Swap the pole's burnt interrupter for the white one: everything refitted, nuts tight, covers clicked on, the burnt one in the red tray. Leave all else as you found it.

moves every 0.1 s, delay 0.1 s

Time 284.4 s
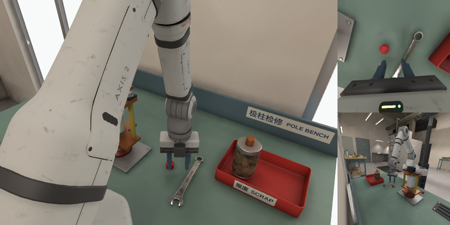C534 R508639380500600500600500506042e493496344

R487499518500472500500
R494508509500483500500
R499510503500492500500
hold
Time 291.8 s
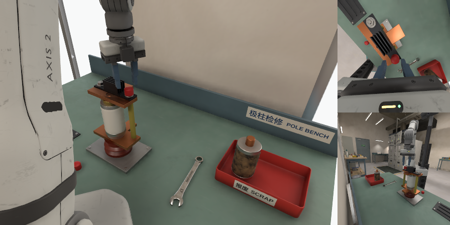C534 R469578402500600500588500547040e468475321

R458507477
R455519476
R457529479
R462537484
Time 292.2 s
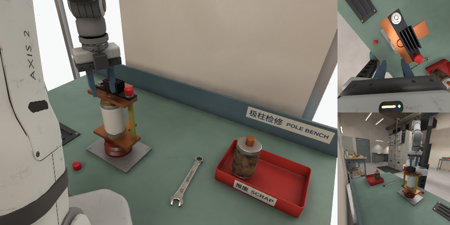C534 R453582393500600500588500547040e462473316

R466542487
R469546491
R472549494
R475551496
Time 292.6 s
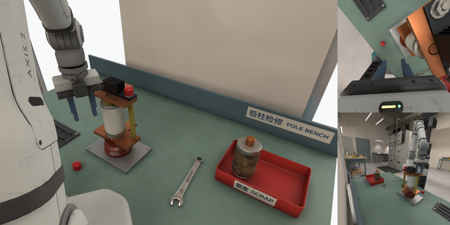C534 R439599388500600500588500547040e456476321

R477552498
R478552499
R479551500
R481549500
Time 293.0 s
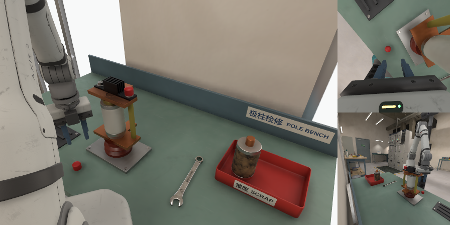C534 R430620387500600500588500547040e448485334

R483544500
R489535500
R495524500
R499512500
